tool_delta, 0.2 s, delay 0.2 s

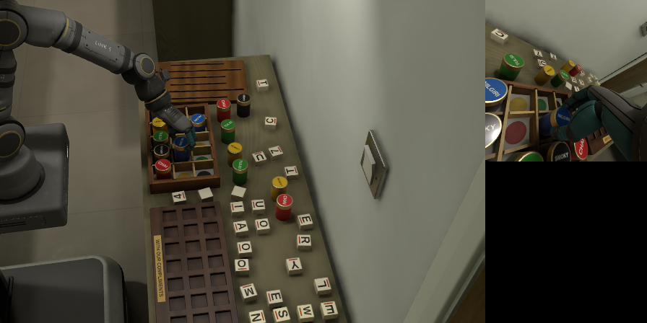R -120 1054 1013, 0 100 1, 81 0 -58, 32, tips 13 16 105, 18 61 105, 4 61 106. Base. Camera 1139, 2 74 67, 100 -3 0

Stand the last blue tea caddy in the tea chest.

R500501523499500500486t500501500i500500500 B500500500
